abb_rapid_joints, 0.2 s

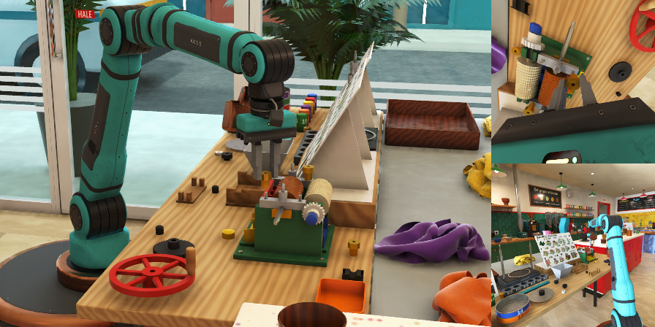R joints 45 17 78 0 85 -167, 613 -543 962, 0 1 -100, -85 -53 0, 25. Base. Camera 762 -1933 1414, -13 95 -30, 99 14 1
MoveAbsJ [44.6,17.4,77.8,0.3,84.9,-166.7], vmax, fine, tool0;
g_MoveTo 24.9;
Set_base [0.0,0.0,0.0];

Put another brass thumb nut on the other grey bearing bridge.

MoveAbsJ [44.6,17.4,77.6,0.3,84.6,-167.2], vmax, fine, tool0;
g_MoveTo 0.5;
